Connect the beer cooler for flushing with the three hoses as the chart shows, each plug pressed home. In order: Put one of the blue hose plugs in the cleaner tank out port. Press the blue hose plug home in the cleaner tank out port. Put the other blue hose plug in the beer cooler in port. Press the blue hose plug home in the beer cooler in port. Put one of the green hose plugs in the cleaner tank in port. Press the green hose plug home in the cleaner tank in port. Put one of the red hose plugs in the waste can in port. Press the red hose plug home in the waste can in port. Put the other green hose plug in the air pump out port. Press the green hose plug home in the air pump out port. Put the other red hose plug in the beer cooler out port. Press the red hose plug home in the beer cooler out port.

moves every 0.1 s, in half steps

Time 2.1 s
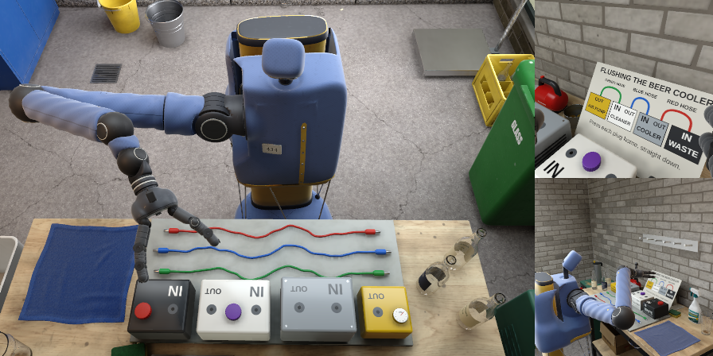C558 R442733342546531417412500452152t500408677i515590678m485590678e315735469

R502496502t500501500i500499500m500499500
Rt500509500i500491500m500491500
R504494503t500512500i500488500m500488500
R504494503t500511500i500489500m500489500
Rt500508499i500490499m500490499
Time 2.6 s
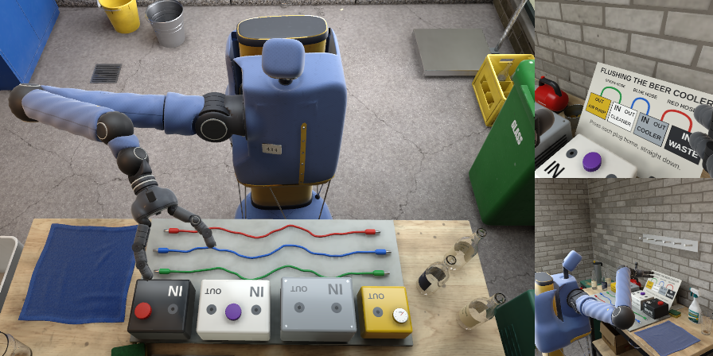C558 R442733342546531417412500452136t500420677i515578679m485578679e315735470

Rt500507499i500489499m500489499
Rt500506500i500489500m500489500
Rt500506500i500488500m500488500
Rt500507500i500488500m500488500
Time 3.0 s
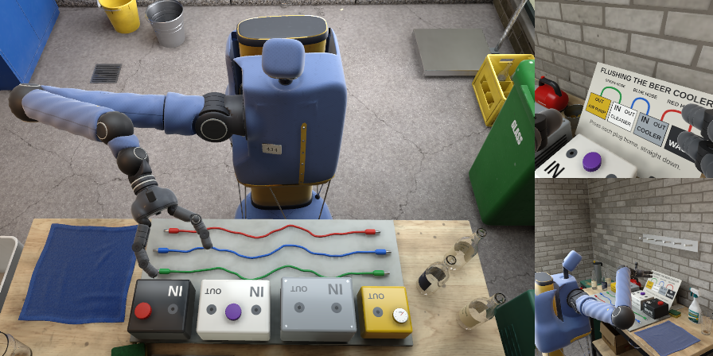C558 R442733342546531417412500452115t500428677i515565678m485565678e315735470

Rt500508500i500488500m500488500
R504494503t500508500i500488500m500488500
R506494503t500509500i500488500m500488500
Rt500509500i500488500m500488500
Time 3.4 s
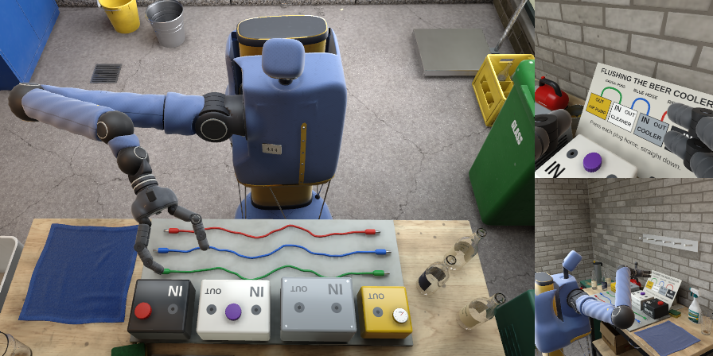C558 R442732343546531417412500452091t500437677i515551678m485551678e315734470

Rt500510500i500488500m500488500
Rt500510500i500488500m500488500
Rt500510500i500488500m500488500
Rt500511500i500488500m500488500
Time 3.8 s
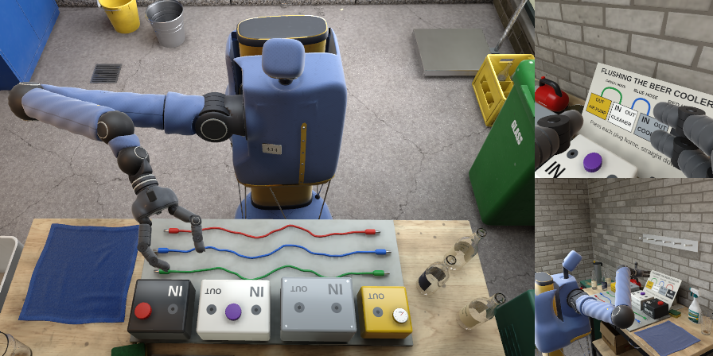C558 R442732342546531417412500452065t500449677i515537678m485537678e315734470

R502492504t500512500i500488500m500488500
R502488504t500512500i500495500m500495500e496516497
R502480502t500512500i500495500m500495500e495508495
R504474501t500512500e495502495
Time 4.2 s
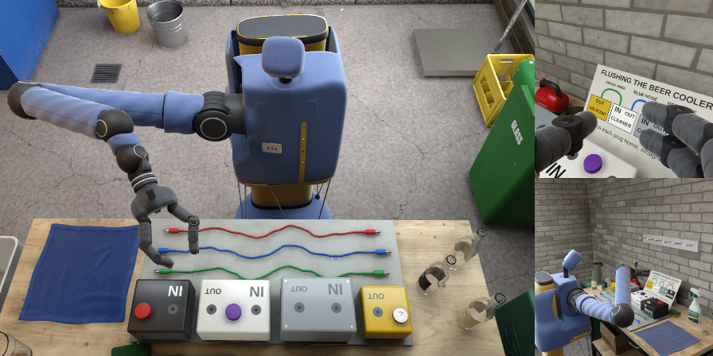C558 R442730343546531417412500452041t500463677i515527678m485527678e315732470

R504468501t500502499e495496495
R502460502t500513496i500488497m500488497e496488497
R502452502t500505500i500499500m500499500e496482497
R502448504t500514497i500491497m500491497e496478499
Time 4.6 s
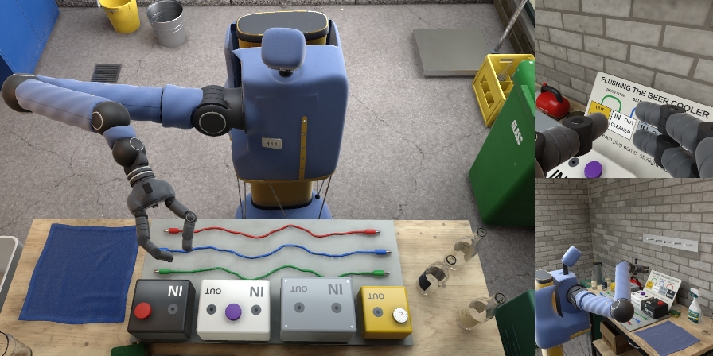C558 R442722343546531417412500452022t500475675i515519677m485519677e315723470

R502448504t500499502i500505501m500505501e496478499
R504452501e495482495
R504460501e495488493
R502460502e493490495
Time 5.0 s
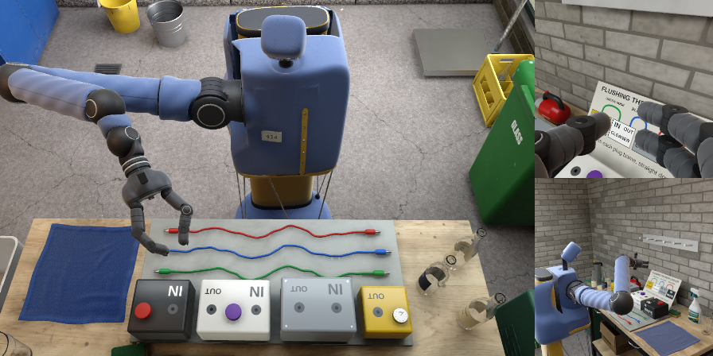C558 R442712343546531417412500452026t500475676i515523678m485523678e315714470

R502454502e494484497
R502452502e496480497
R504454503e496482497
R504460503e493490495
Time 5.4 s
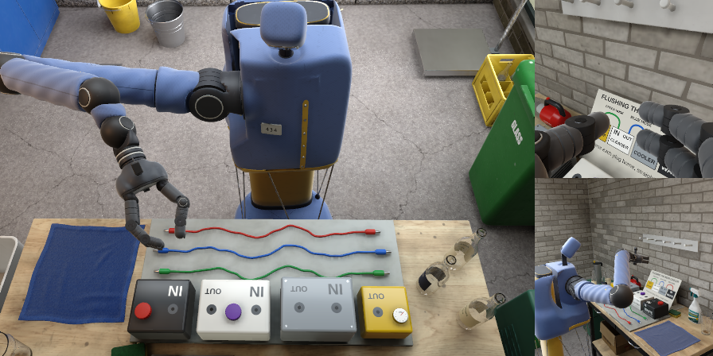C558 R442703343546531417412500452027t500474677i515524678m485524678e316704470

R502458502e493488495
R502454502e493484495
R504452501e495482495
R504458503e495488495
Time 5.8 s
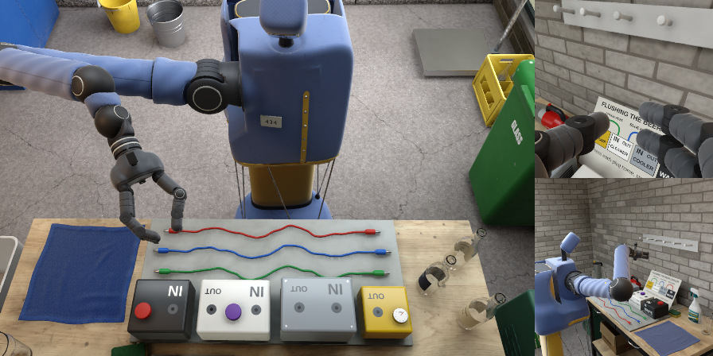C558 R442694342546531417412500452027t500474677i515524678m485524678e315695470

R502460504e494490497
R502456502e494486497
R502454502e493486495
R504454503e493484495
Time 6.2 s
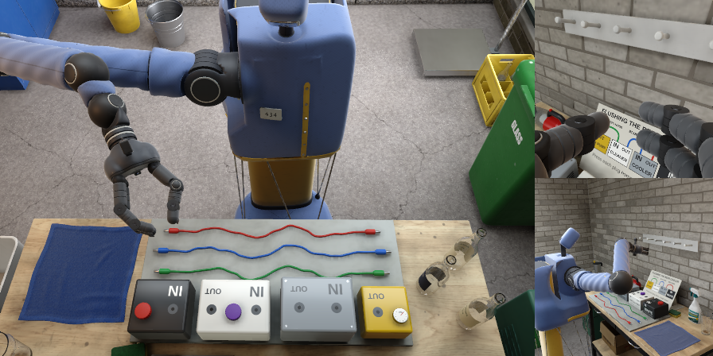C558 R442685342546531417412500452027t500474677i515524678m485524678e315686470

R504452503e495482495
R504452501e496482497
R502458502e493490495
R502458504e493490495
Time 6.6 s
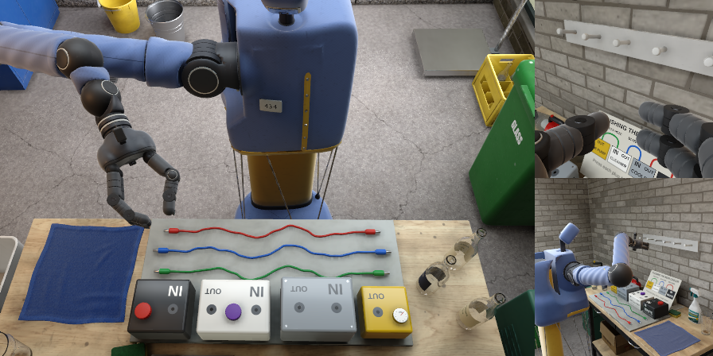C558 R442676342546531417412500452027t500474677i515524678m485524678e316677470

R504452503e493484495
R504452501e495482495
R504454501e493486495
R502454504e494486497
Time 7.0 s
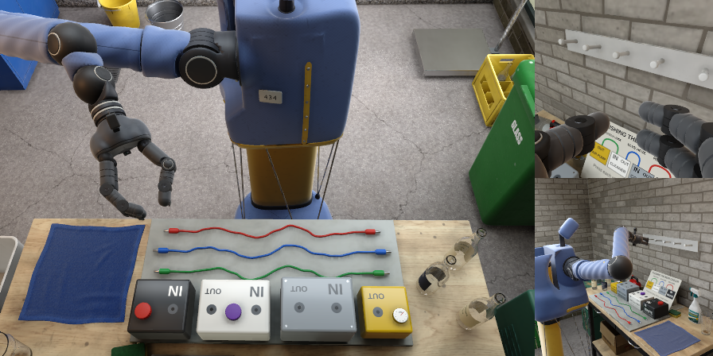C558 R442667342546531417412500452027t500474677i515524678m485524678e316667470

R502454504e493486495
R504452503e493484495
R504452501e493484495
R504454501e493486495
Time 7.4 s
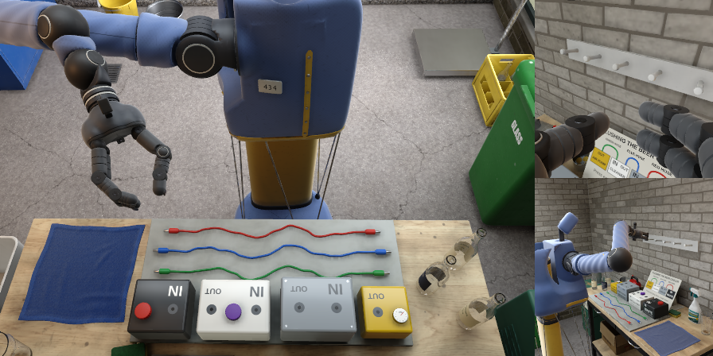C558 R442656343546531417412500452027t500474677i515524678m485524678e316657470

R504454501e493486495
R504456503e493490495
R502462504e493496495
R502470504e491504491
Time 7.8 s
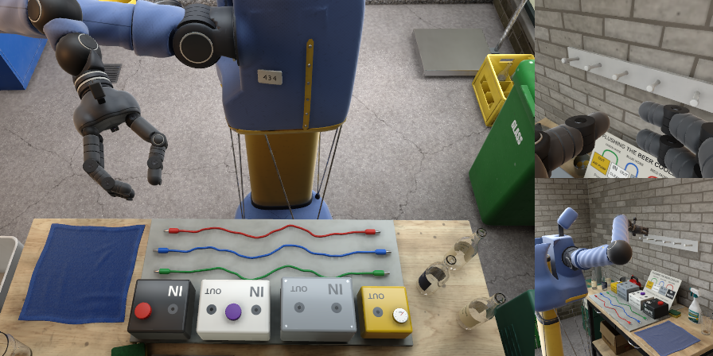C558 R442648343546531417412500452027t500474677i515524678m485524678e315649470

R504476503e491512491
R504486501e493518495
R504492501
hold
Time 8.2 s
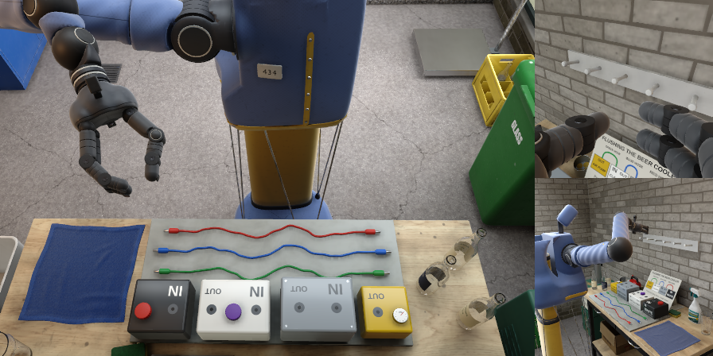C558 R442645342546531417412500452027t500474677i515524678m485524678e315646470

hold
hold
B499501500
B494506500
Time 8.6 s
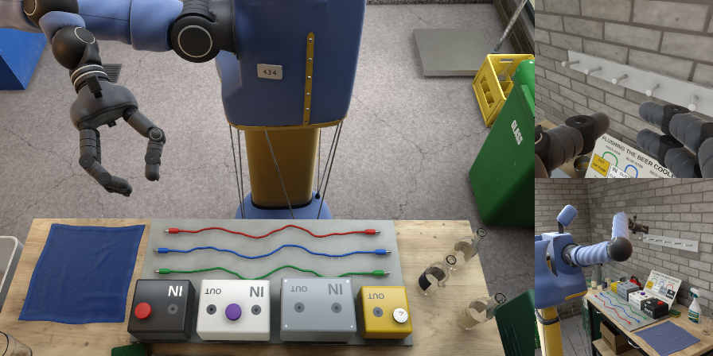C558 R442645342546531417412500452027t500474677i515524678m485524678e315645470

B488512500
B482518499
B476524499
R507494507 B471530499
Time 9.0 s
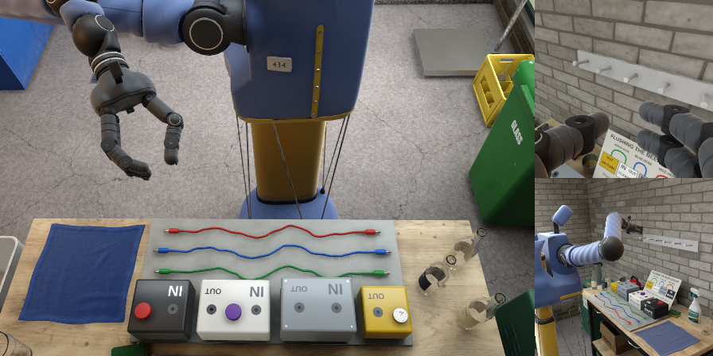C558 R451645352546531417412500452027t500474677i515524678m485524678e323644479

B466534499
B462538498
B457543498
B455545498
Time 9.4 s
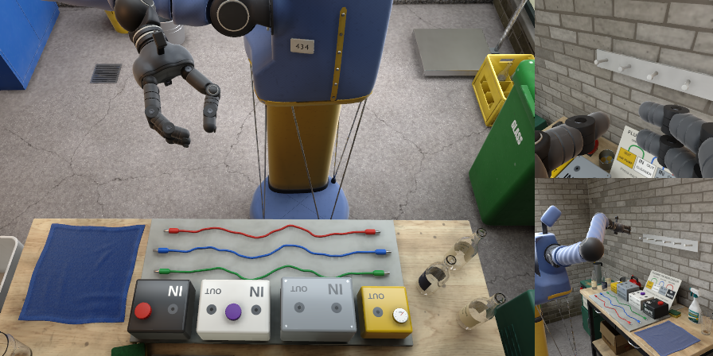C558 R466645370546531416412500452027t500474677i515524678m485524678e339645496

B453547498
B451549498
B450550499
B451549499
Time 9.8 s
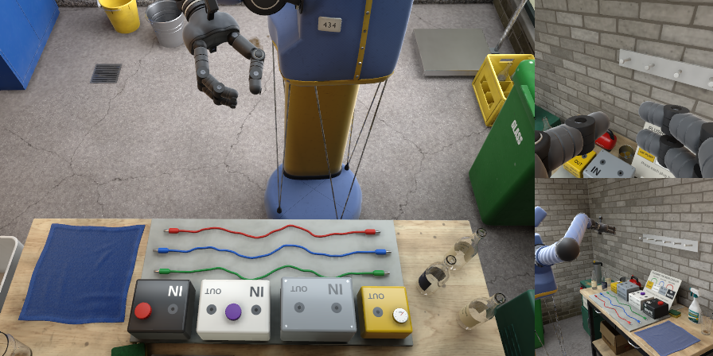C558 R487645393545531416412500453027t500474677i515524678m485524678e359645519

B452548498
B454546498
B458543498
B461540498
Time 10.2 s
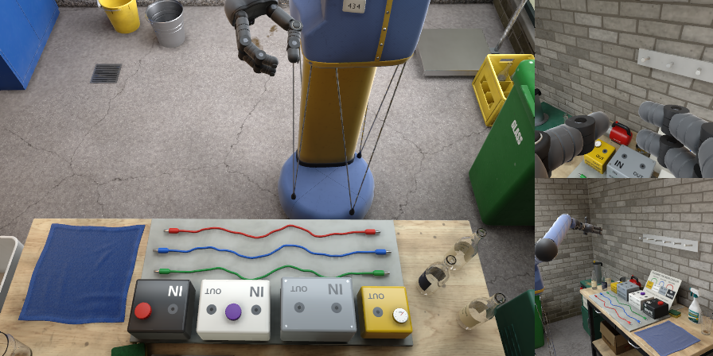C558 R505645414544531416412500453027t500474677i515524678m485524678e378646540

B465535498
B469530499
B475525499
B481520499
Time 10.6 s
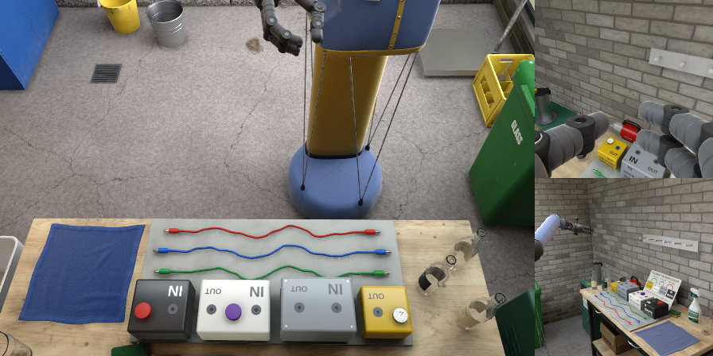C558 R517645427544531416411500454027t500474677i515524678m485524678e392647555

B487514500
B493507500
hold
hold
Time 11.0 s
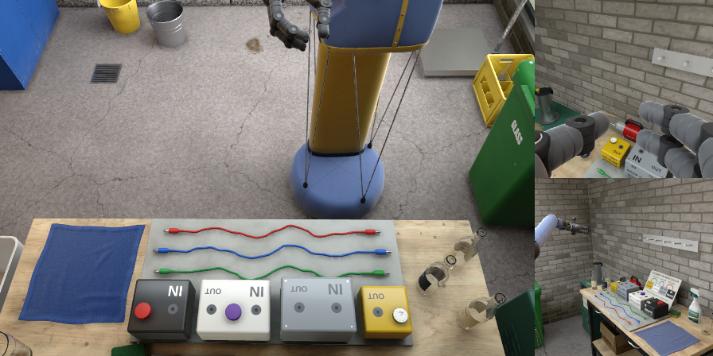C558 R519645429544531416411500454027t500474677i515524678m485524678e395647559

hold
hold
hold
hold
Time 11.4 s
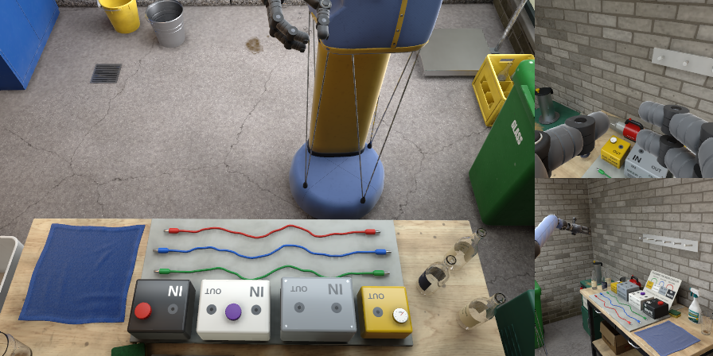C558 R519645429544531416411500454027t500474677i515524678m485524678e396645559

hold
hold
R502498502
R502498502
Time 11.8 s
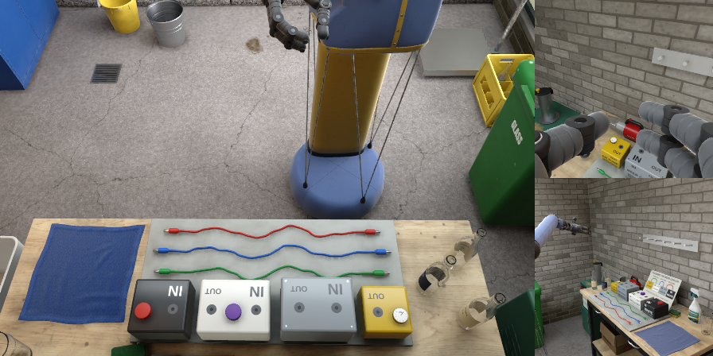C558 R519645429544531416411500454027t500474677i515524678m485524678e395646559

R502498500
R497498496502502498500
R491500493503504495500
R484502490505504495500
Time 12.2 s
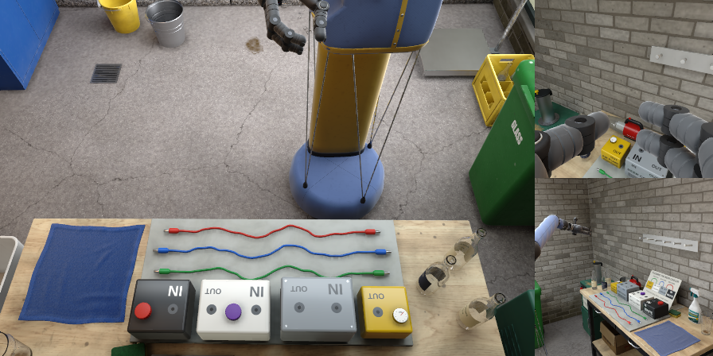C558 R517646427543531416411503455027t500474677i515524678m485524678e395647559

R480504485505506493500e492540497
R475506481507506491500e494538499
R473508480507508491500e492542497
R468512476509508491500e493546491
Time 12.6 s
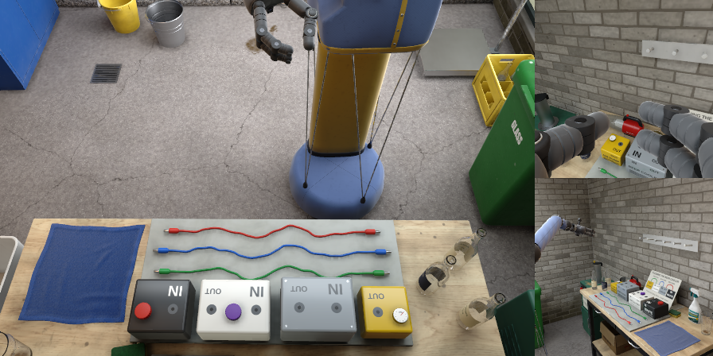C558 R511648423542533415409511460027t500474677i515524678m485524678e395650559

R466516473510510488500e492548489
R461518469512510486500e491552491
R459522468512510486500e492554489
R457526468512512486500e492556487
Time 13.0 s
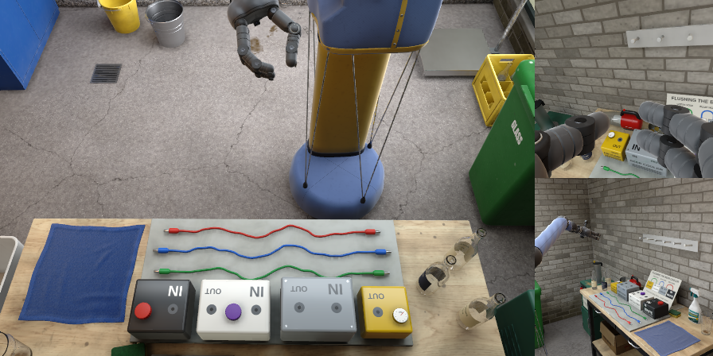C558 R501654415539537416409524468027t500474677i515524678m485524678e394655558

R452532465514512484500e494558485
R450536463516512484500e493560483
R452542461518514483500e493558479
R451550459517514481500e495558479
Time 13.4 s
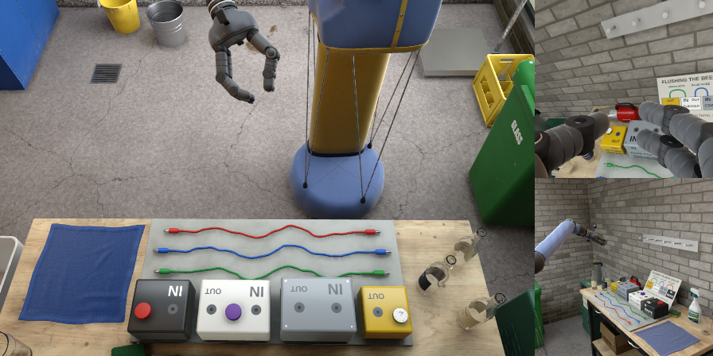C558 R489663407537542417410540480027t500474677i515524678m485524678e393662556

R449552459517514481500e495558479
R449562455521516479500e498562472
R446574447523516478500e500546474
R451576453523516480500e502526484
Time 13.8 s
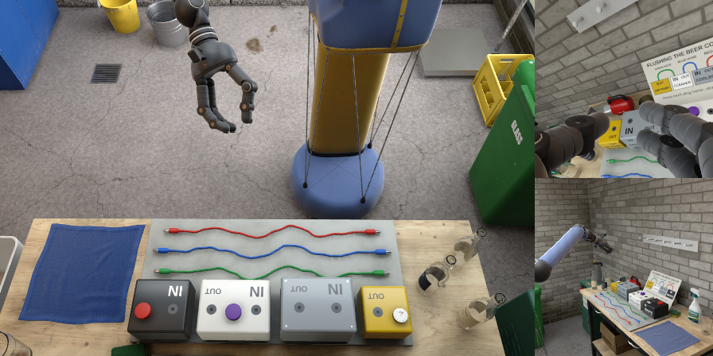C558 R477679397536549421417555496027t500474677i515524678m485524678e392675550

R456578460524516482500e500520486
R460582461524514482500
R462588463524514482500e501520482
R464596465524516482500e503516479
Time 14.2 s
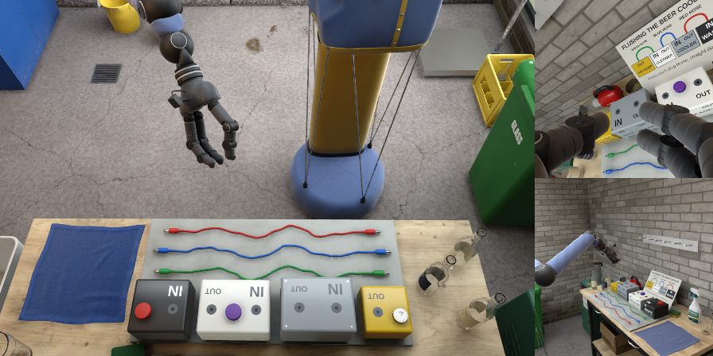C558 R468698388536558427426566515027t500474677i515524678m485524678e393682544

R469596466524516484500e504520473
R473604470526514484500e506522469
R476602471526514486500e507524467
R478606475528514486500e509524462
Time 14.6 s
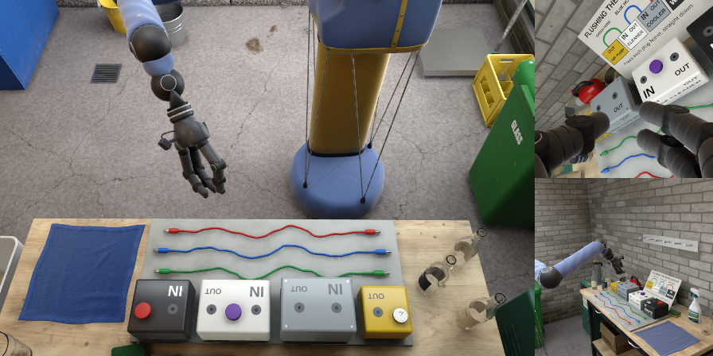C558 R462722381537567435437569536027t500474677i515524678m485524678e395687537

R485608478529514488500e510520458
R485606482527514490500e512522456
R487604484527514492500e512522460
R488604488527514492500e514518456
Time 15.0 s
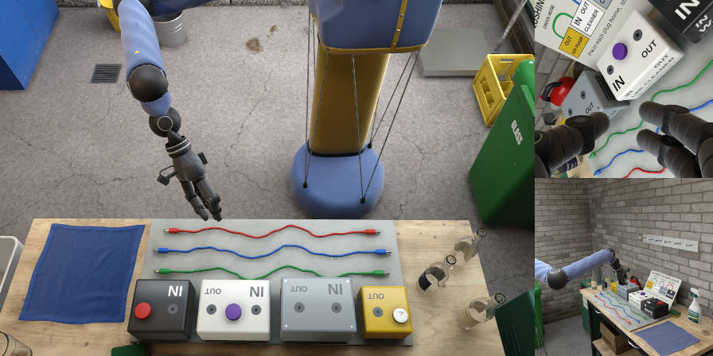C558 R458747377537576447448564556027t500474677i515524678m485524678e397692528

R488600490525514494500e515516451
R489596494526514496500e515508451
R487592496526514498500e517506449
R486586498526514498500e518506447
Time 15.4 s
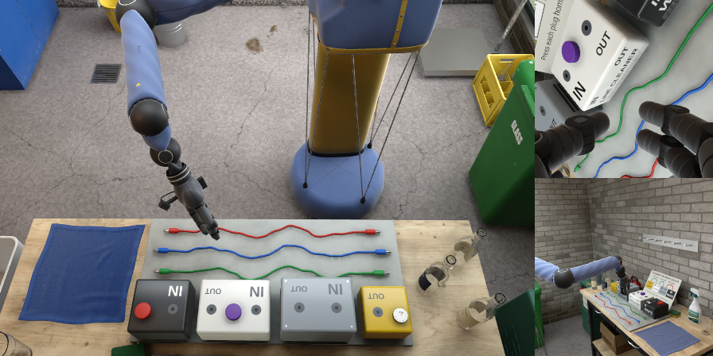C558 R455769375535584459456553573027t500474677i515524678m485524678e400694518

R484584502524514500500e517504453
R481576505523514503500e517500453
R477570505523514505500e519496453
R477564505523514505500e522496446
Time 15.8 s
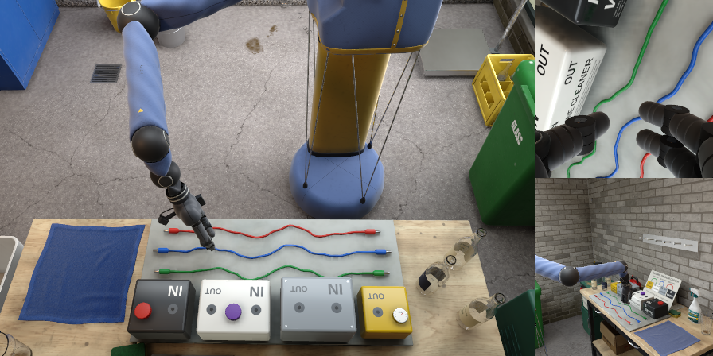C558 R450786376531591472464539585027t500474677i515524678m485524678e404693508

R473558508521514505500e521494448
R469552509519514507500e520494457
R465542509518514510500e520492457
R465536509518512510500e522488456
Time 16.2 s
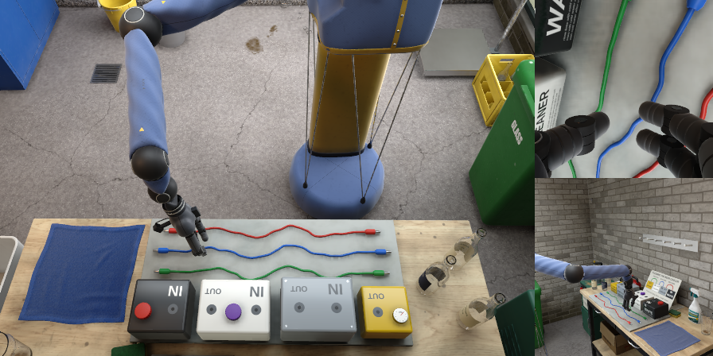C558 R442798377524595482472524593027t500474677i515524678m485524678e408691500

R461530510516512510500e520486459
R459524510514512510500e519486463
R459516510514512510500e520486461
R459512508514512510500e523488462
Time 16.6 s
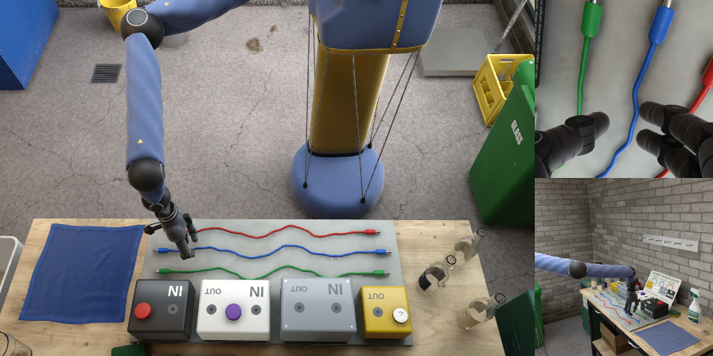C558 R432804379517598491479512597027t500474677i515524678m485524678e411687493

R461508508512512510500e521488465
R461504508510512511500e519486467
R461498508508510511500e518482469
R463498508508508511500e520486469
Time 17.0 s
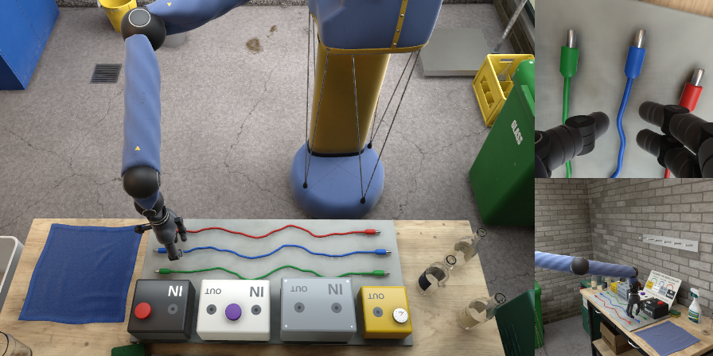C558 R424805380510599496486505599027t500474677i515524678m485524678e414683488

R465496507507508509500e518494471
R469492507505510509500e515494476
R471492506505508509500e517494477
R476490504503506508500e515492476
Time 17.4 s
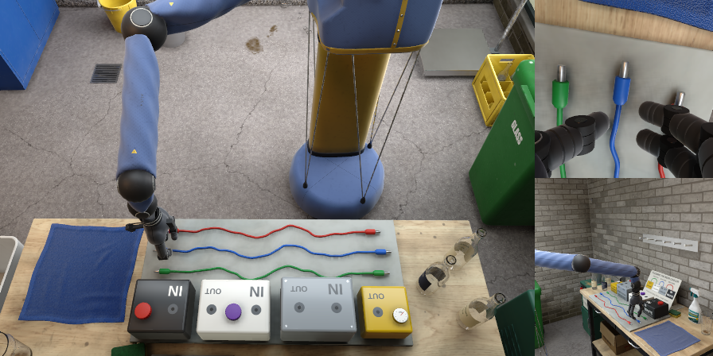C558 R416805381504600500492500600027t500474677i515524678m485524678e416680484

R481492505503504506500e513494478
R484492504503504504500
R488492504503504504500
R492492503
